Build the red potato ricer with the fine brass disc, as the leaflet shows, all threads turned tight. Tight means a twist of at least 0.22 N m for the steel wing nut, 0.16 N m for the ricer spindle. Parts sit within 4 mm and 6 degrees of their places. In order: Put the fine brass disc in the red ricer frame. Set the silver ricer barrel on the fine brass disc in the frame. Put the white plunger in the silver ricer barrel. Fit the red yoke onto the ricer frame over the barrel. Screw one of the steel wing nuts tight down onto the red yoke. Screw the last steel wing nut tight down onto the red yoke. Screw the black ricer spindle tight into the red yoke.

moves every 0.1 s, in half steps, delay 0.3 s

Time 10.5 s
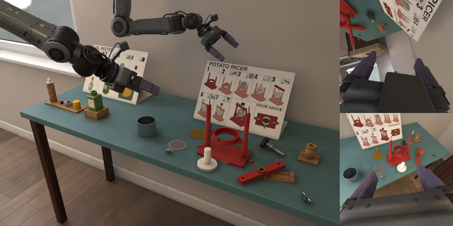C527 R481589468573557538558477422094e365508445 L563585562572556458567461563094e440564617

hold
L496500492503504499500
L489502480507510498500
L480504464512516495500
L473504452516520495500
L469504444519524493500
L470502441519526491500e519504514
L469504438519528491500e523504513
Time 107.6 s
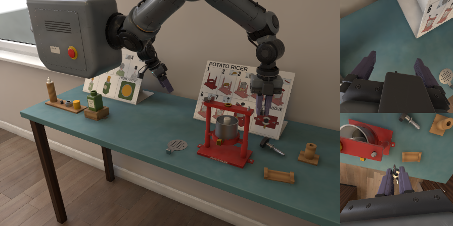C527 R575613475501600500599499487017e513505454 L494637592545589506532491406094e409586635

R491500514
R499500504
hold
hold
R502512501
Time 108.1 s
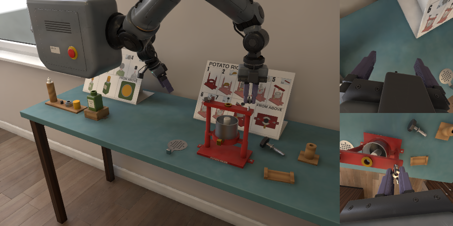C527 R568609486500600500598500481017e511502454 L494638592545589506532491406094e409586635

R500522500502502501500
R500518500
hold
R500504500
R500506500
R500508500
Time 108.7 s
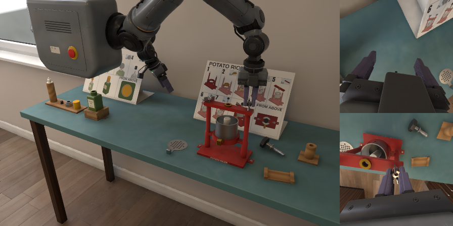C527 R568613486499600501598501480017e512504454 L494638592545589506532491406094e408586635

R500508500
R500508500
R500508500
R500506500
R500504500
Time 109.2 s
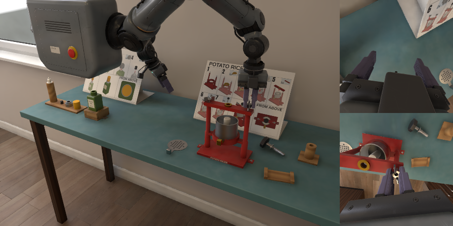C527 R568614486500600501598501480017e513505454 L494638592545589506532491406094e408586635

hold
R500502500
hold
hold
R500502500500500500523
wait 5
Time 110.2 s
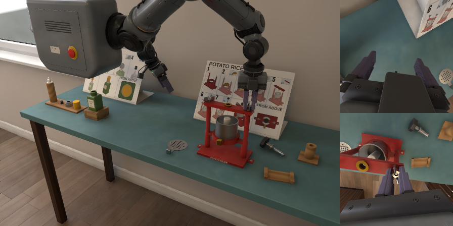C527 R568616486500600500598500480017e513505454 L494638592545589506532491406094e408586635

hold
hold
R502494501
R508484500
R516482509
R523492528
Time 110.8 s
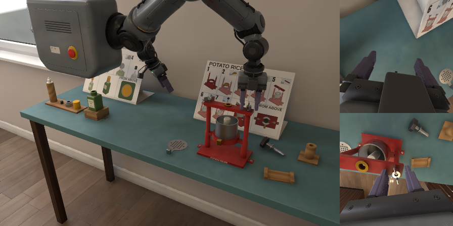C527 R568616486500600500598500480040e514505454 L494638592545589506532491406094e408586635

R527500534
R535500521e528518511
R536502499
R532500476
R521500458
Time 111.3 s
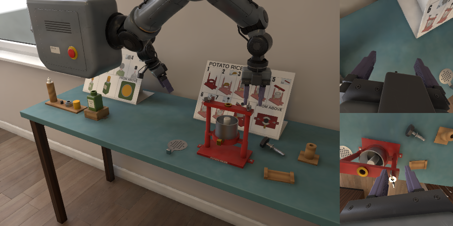C527 R573613491499600500598501480040e517506456 L494638592545589506532491406094e409586635

R504500447
R487500448
R472500456
R462500480
R461500503
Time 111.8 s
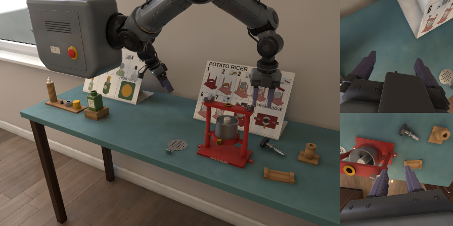C527 R579613485499600501598501480040e519507457 L494637592546589506532491406094e408586635

R468502524
R479502542
R495502551
R512502556
R528500544
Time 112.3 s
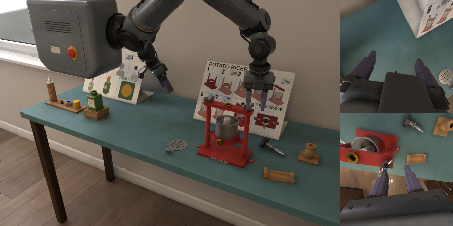C527 R571613481500600500598500480039e512504453 L494637592546589506532491406094e409586635

R538500520
R537500497
R532500476
R521498458
R503500449
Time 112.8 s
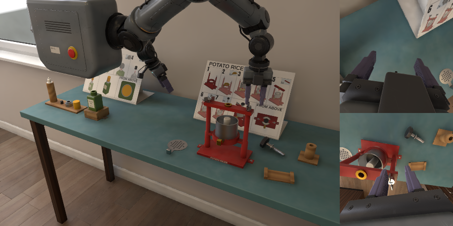C527 R575614491499600500598501480041e519507457 L494638592545589506532491406094e408586635

R486500450e473494479
R471500458
R463500478
R462500501
R468502524
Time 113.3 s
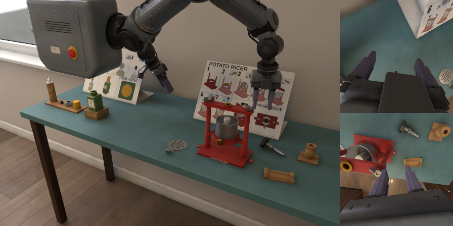C527 R578614482500600501598500480040e517507456 L494637592546589506532491406094e408586635

R479502542
R495502551
R512502556
R528500544
R537500522
